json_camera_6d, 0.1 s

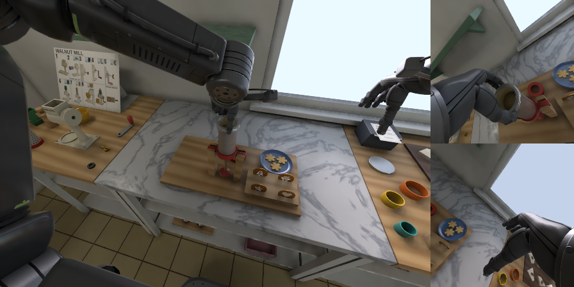R 345 -62 367, 0 70 71, 25 -69 68, 81, tips 13 -10 103, 18 89 104, 3 90 105, -11 90 102, -24 88 86. L 36 -59 461, 1 70 72, 1 72 -70, 57, tips 12 -4 104, 20 -75 105, 5 -74 105, -8 -34 55, -18 -33 50. Base. Head 14 46. Camera 1360, 0 -70 -72
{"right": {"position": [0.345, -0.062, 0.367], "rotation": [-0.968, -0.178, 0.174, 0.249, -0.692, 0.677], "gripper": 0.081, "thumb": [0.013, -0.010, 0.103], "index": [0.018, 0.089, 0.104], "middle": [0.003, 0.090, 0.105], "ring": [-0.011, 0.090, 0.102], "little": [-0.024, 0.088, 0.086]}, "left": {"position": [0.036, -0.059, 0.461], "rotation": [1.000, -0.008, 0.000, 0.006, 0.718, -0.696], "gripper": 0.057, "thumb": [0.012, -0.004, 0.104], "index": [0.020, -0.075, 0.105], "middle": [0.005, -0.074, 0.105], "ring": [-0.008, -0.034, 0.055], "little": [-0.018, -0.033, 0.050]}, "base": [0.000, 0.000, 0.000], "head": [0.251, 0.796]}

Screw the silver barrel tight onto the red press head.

{"right": {"position": [0.344, -0.062, 0.367], "rotation": [-0.968, -0.178, 0.174, 0.249, -0.692, 0.677], "gripper": 0.081, "thumb": [0.013, -0.010, 0.103], "index": [0.018, 0.089, 0.104], "middle": [0.003, 0.090, 0.105], "ring": [-0.011, 0.090, 0.102], "little": [-0.024, 0.088, 0.086]}, "left": {"position": [0.037, -0.059, 0.461], "rotation": [0.926, 0.267, -0.266, -0.377, 0.664, -0.645], "gripper": 0.040, "thumb": [0.015, -0.042, 0.096], "index": [0.019, -0.057, 0.104], "middle": [0.005, -0.057, 0.102], "ring": [-0.008, -0.034, 0.053], "little": [-0.017, -0.033, 0.048]}, "base": [0.000, 0.000, 0.000], "head": [0.250, 0.796]}
